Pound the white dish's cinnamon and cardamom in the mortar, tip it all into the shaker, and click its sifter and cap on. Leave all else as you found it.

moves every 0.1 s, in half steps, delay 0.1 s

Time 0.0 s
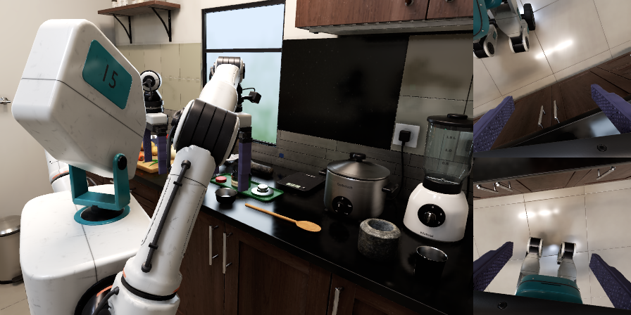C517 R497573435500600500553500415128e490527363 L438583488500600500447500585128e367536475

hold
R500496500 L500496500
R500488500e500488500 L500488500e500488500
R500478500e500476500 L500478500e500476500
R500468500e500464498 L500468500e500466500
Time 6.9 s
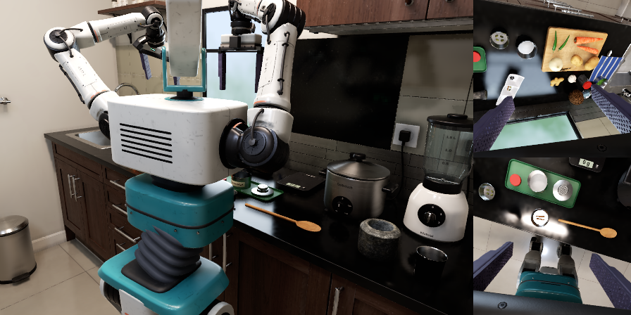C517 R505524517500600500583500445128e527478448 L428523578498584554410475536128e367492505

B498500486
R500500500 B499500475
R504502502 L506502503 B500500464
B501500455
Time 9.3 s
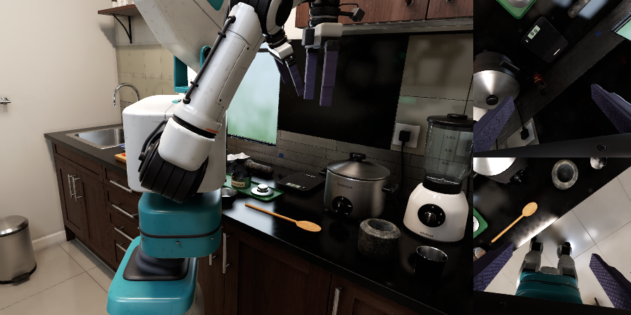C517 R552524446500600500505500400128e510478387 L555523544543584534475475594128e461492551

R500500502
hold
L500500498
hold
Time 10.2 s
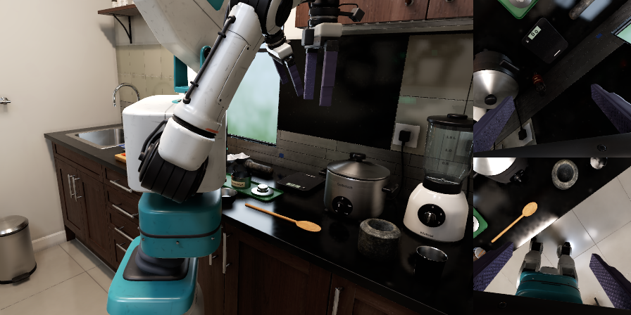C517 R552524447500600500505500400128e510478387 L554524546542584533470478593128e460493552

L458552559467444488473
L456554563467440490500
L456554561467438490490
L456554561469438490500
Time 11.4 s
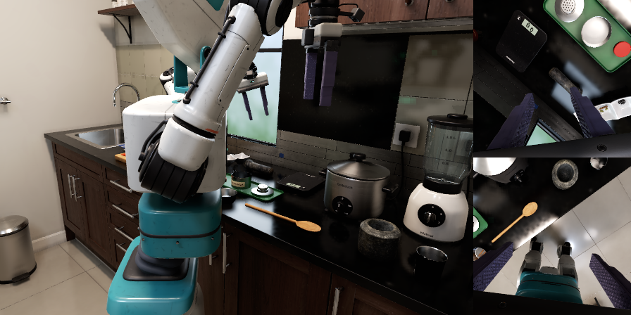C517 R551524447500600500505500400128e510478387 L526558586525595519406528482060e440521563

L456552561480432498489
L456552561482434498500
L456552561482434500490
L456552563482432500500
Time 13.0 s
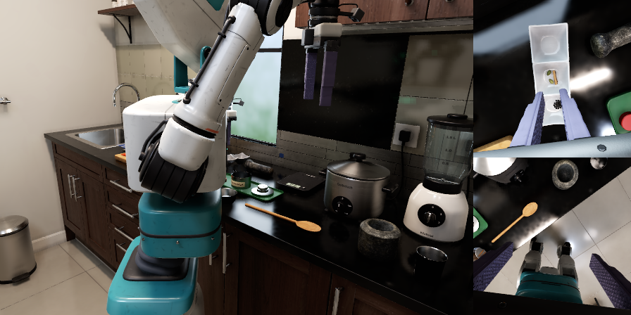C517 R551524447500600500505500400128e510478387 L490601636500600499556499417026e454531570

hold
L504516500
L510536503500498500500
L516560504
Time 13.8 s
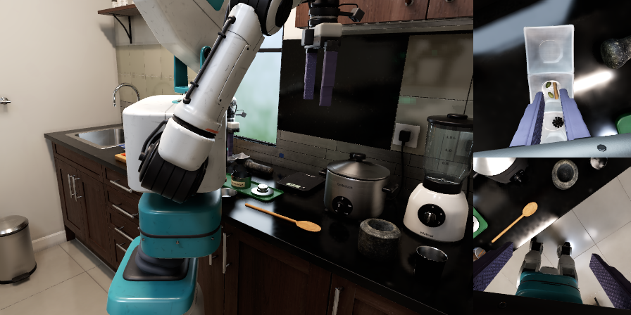C517 R551524447500600500505500400128e510478387 L494617637500600500558500418026e459536572

L500532500
L500516500
hold
L500506500500500500497
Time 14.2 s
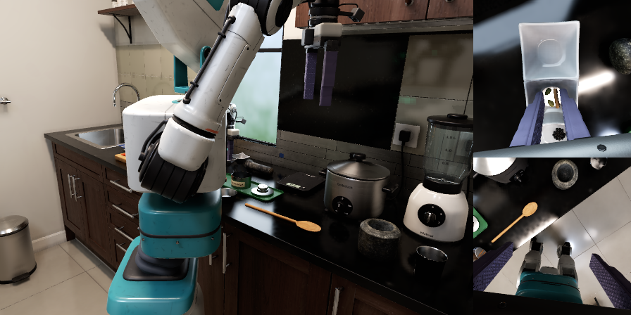C517 R551524447500600500505500400128e510478387 L494624637500600501558500419026e460539572

hold
hold
L500504500500500502497
L500502500
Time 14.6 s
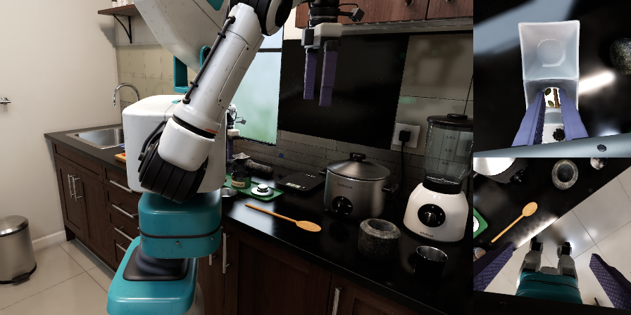C517 R551524447500600500505500400128e510478387 L494625637500600501558500419023e460539572

L500500500500500500497
hold
L500498500500500500497
hold
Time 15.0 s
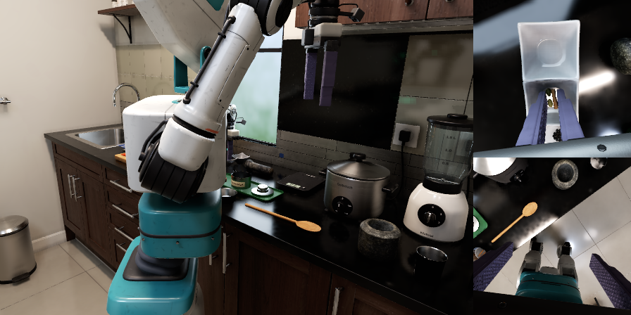C517 R551524447500600500505500400128e510478387 L494625637500600500558500419017e460539572

L500500500500500500497
hold
L500506502502500500497
hold
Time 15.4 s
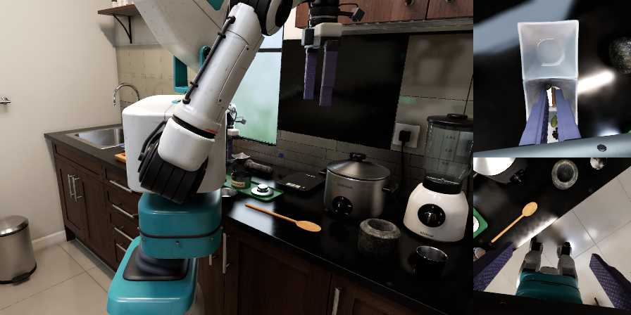C517 R551524447500600500505500400128e510478387 L494624637500600500558500419012e460539572

L500500500500500500497
hold
hold
hold
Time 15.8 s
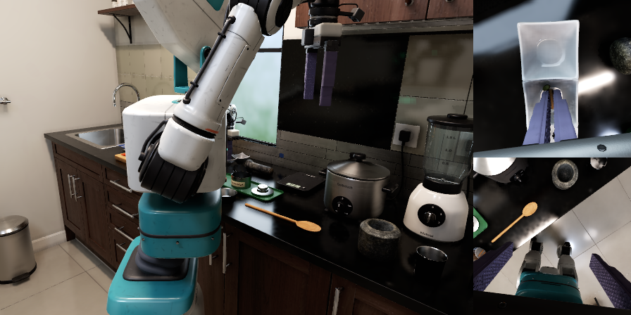C517 R551524447500600500505500400128e510478387 L494625637500600501558500418006e460539572

hold
L500478500
L500454498
L508436485e476478495
L518432470
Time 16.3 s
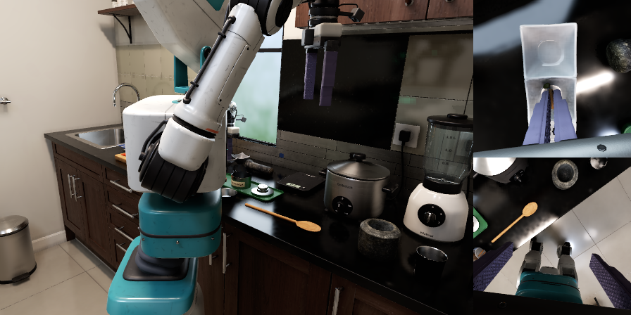C517 R551524447500600500505500400128e510478387 L494620637500600501558501419006e459537572

L521448464
L516472468
L510490481
hold
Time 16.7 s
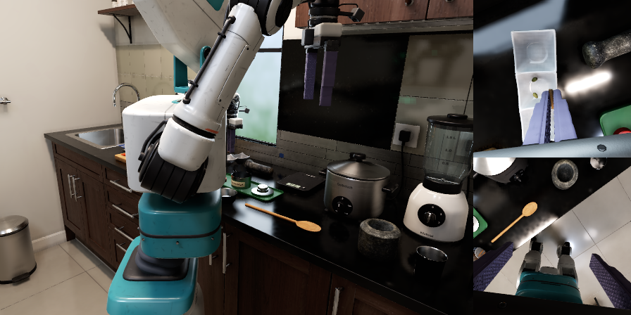C517 R551524447500600500505500400128e510478387 L498609630500600501558501418006e453531570

hold
L500500500
L503498494
L509494463
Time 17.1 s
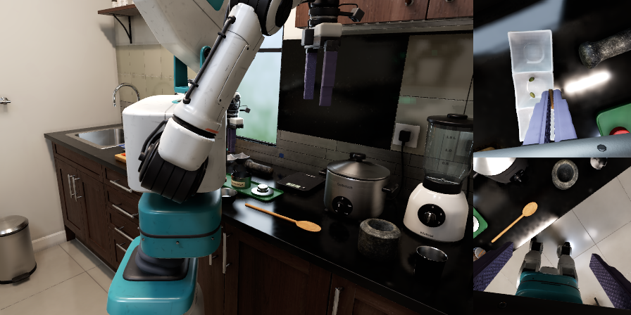C517 R551524447500600500505500400128e510478387 L498609629500600501558501419006e453531570

L515488425
L523484396
L531484383e461466477
L537486380498502500500
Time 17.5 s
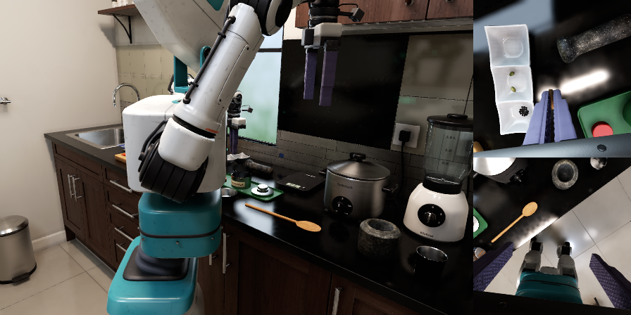C517 R551524447500600500505500400128e510478387 L501607615500600501558501418006e446523566

L543486380
L545488379
L547488381
L551490383e517508510
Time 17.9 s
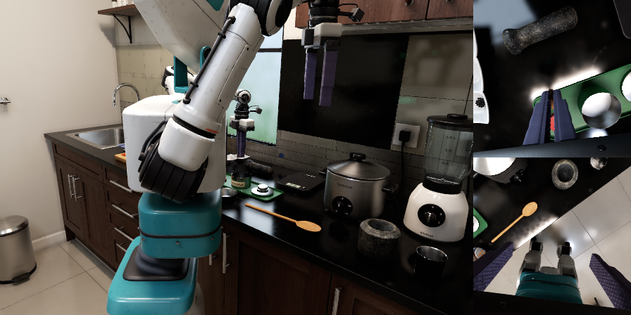C517 R551524447500600500505500400128e510478387 L510604589500600501557501418006e442518563

L553490382
L555490384498502500500
L557492386
L556494390
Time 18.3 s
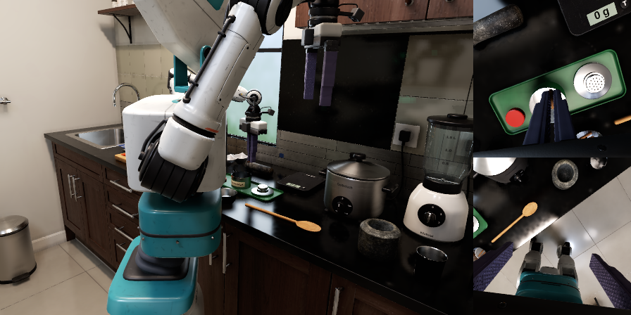C517 R551524447500600500505500400128e510478387 L521601563500600501557501418006e448520566

L555494396
L550496407498500500500
L544498419e605650511
L544496425498500500500e614630488
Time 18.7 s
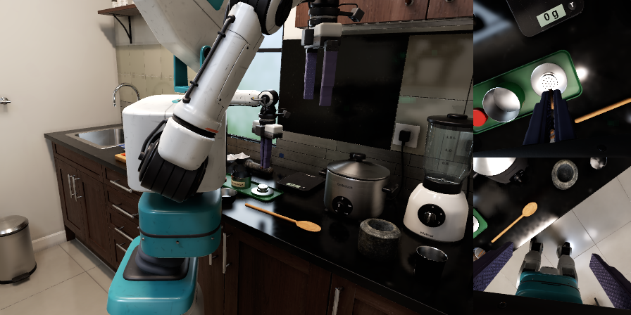C517 R551524447500600500505500400128e510478387 L532600543500600501556501417006e466540573

L553494414e627586472
L561496399e632544460
L568496390500502500500e629512454
L570496390e617486450
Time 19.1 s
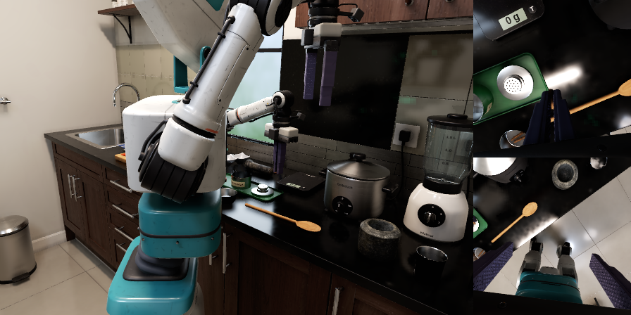C517 R551524447500600500505500400128e510478387 L542599525500600500556500417006e493561567

L572496394498502500500e606468445
L572498394e596452440
L574500394e587444434
L575500397e580444427
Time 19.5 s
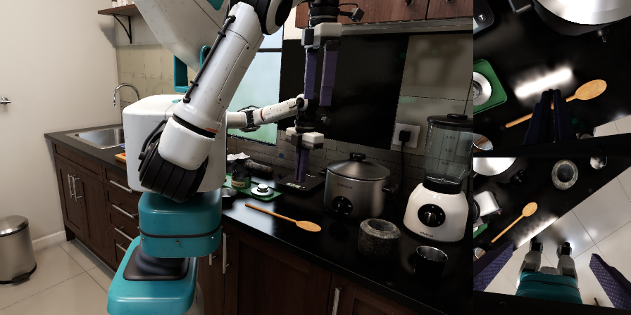C517 R551524447500600500505500400128e510478387 L560598498499600501555501417006e518554555

L579500397e575462415
L581502399498502498500
L583502400
L583504400
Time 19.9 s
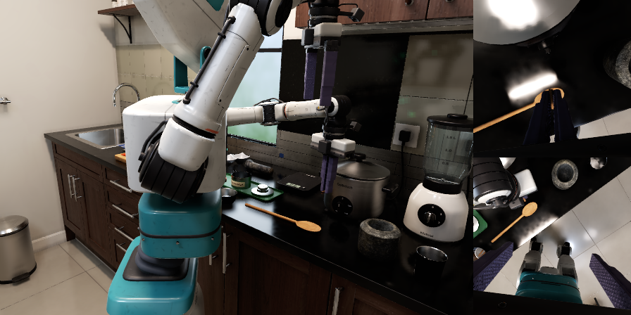C517 R551524447500600500505500400128e510478387 L577598476499600501555502416006e535546535

L587506402
L590508409496502498500
L582508422
L571508434
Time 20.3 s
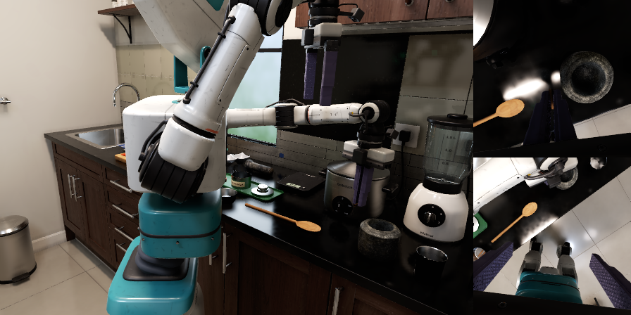C517 R551524447500600500505500400128e510478387 L595599455499600501554502416006e545543508

L552508456
L525506481
L508504497
hold
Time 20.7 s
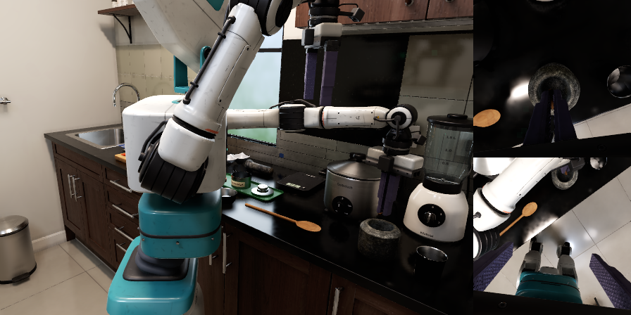C517 R551524447500600500505500400128e510478387 L605599446499600501554501416006e546541489

hold
hold
L497518496
L491536491
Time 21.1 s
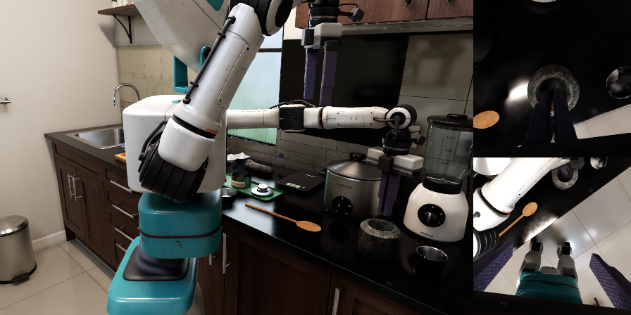C517 R551524447500600500505500400128e510478387 L606600446500600500554500416006e546542490

L491548493
L497552496
L498550498
L500542500500500500508
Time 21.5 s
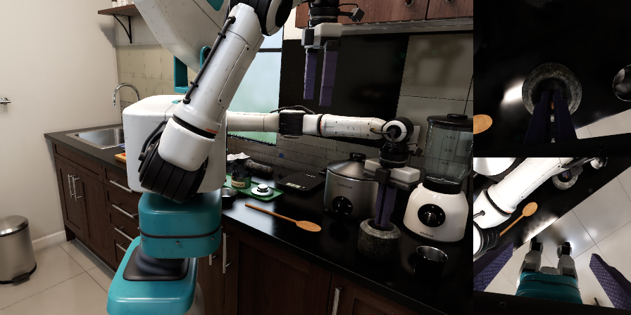C517 R551524447500600500505500400128e510478387 L604609444500600500554500416006e546547491

L500524502
L500508500
hold
hold
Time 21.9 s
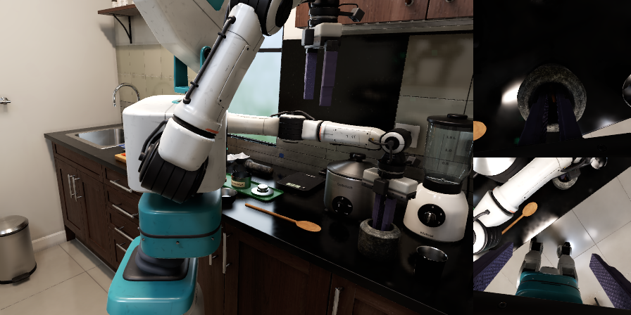C517 R551524447500600500505500400128e510478387 L604615444500600500554500416014e546550491

hold
L500474500
L498450504
L482440518
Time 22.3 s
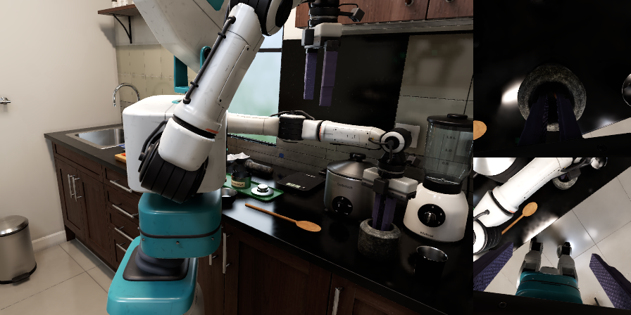C517 R552524447500600500505500400128e510478387 L604613444500600500554500416014e546549491

L459448537
L438468561
L422490575
L415500586500498502500
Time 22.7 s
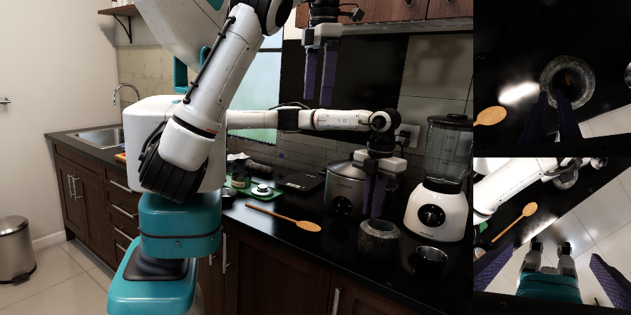C517 R551524447500600500505500400128e510478387 L596602452501600500554500416014e545545506

L414500592
L415500598
L417502600
L417502600
